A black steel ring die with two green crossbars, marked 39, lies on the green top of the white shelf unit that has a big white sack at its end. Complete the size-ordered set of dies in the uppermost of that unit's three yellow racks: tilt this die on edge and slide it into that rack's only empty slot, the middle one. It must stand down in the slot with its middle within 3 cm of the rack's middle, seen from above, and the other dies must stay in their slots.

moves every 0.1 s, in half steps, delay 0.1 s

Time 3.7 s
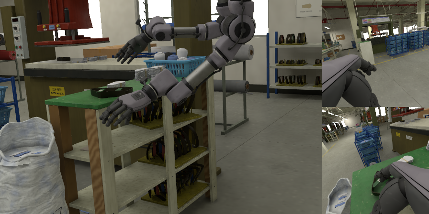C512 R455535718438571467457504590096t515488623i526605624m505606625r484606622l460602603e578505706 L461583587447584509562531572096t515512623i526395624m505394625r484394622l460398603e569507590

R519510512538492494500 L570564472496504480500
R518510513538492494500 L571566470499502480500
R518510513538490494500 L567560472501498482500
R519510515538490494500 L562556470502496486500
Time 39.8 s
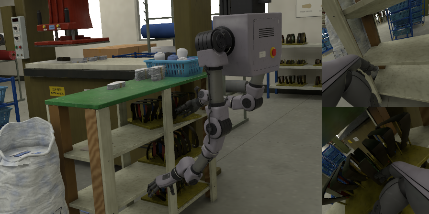C512 R520629841408536486496526596096t515487623i526606624m505606626r484606622l460602603e613603756 L491704714484593533598517501096t515512623i526395624m505394625r484394622l460398603e555607652

hold
hold
hold
R522498474
R543496447
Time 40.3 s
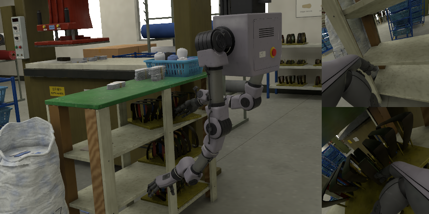C512 R520628841408536487496526596096t515487623i526606624m505606626r484606622l460602603e614604755 L491704714484593533598517501096t515512623i526395624m505394625r484394622l460398603e555607652

R559496430i500501500
R562496427i500499500
R559494430
R557492433
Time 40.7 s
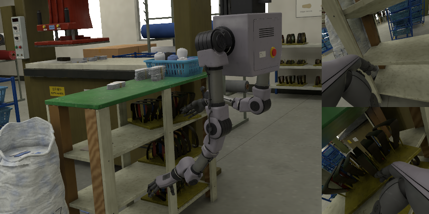C512 R533627825408537487497526596096t515487623i526606624m505606626r484606622l460602603e627607741 L491704714484593533599517500096t515512623i526395624m505394625r484394622l460398603e555607652

R553494437
R543496447
R524498471
hold
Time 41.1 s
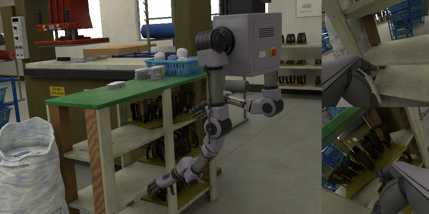C512 R542626815408537487497526596096t515487623i526606624m505606626r484606622l460602603e636607731 L491704714484593533599517500096t515512623i526395624m505394625r484394622l460398603e555607652

hold
hold
hold
R501500499
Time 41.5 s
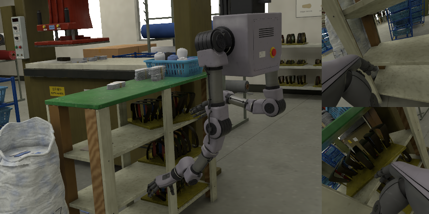C512 R542626815408537487496526596096t515487623i526606624m505606626r484606622l460602603e636607731 L491704714484593533598517501096t515512623i526395624m505394625r484394622l460398603e555607652

hold
hold
hold
hold
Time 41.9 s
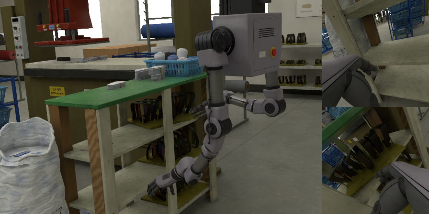C512 R542626815408537487496526596096t515487623i526606624m505606626r484606622l460602603e636607731 L491704714484593533598517501096t515512623i526395624m505394625r484394622l460398603e555607652

hold
hold
hold
hold
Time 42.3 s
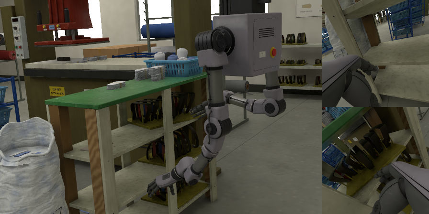C512 R542626815408537487496526596096t515487623i526606624m505606626r484606622l460602603e636607731 L491704714484593533598517501096t515512623i526395624m505394625r484394622l460398603e555607652

done
